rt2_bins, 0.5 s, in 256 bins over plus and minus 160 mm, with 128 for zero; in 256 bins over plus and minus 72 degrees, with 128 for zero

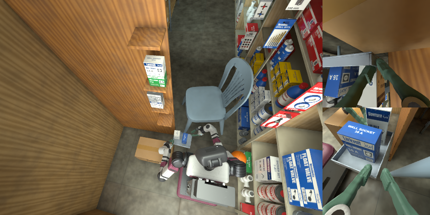R 410 110 305, -21 71 -67, 98 12 -18, 22. L 301 318 267, 70 -31 -64, 23 95 -21, 3. Camera -106 174 1888, 43 19 -88, 21 -97 -11

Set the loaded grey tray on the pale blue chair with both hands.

0 129 142 108 129 127 128 198 128 128 128 128 128 128 254
